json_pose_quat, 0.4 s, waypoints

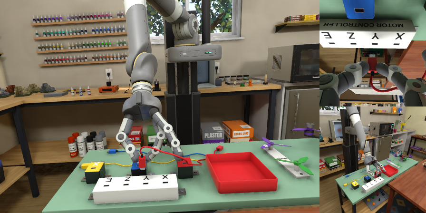R 701 -274 116, 59 -6 -81, 13 99 2, 11, tips 0 -19 175, 30 95 177, 0 16 177, -30 95 177. Base. Camera 1178 -261 354, -97 8 -23, 10 99 -6
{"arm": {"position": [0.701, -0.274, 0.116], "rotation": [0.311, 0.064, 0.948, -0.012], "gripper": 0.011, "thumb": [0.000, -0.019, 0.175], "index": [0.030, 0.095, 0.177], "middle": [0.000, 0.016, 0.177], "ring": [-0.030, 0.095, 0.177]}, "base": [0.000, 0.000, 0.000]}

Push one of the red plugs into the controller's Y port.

{"arm": {"position": [0.712, -0.267, 0.102], "rotation": [0.315, 0.061, 0.947, -0.010], "gripper": 0.000, "thumb": [0.000, -0.002, 0.168], "index": [0.030, 0.093, 0.177], "middle": [0.000, -0.010, 0.165], "ring": [-0.030, 0.093, 0.177]}}
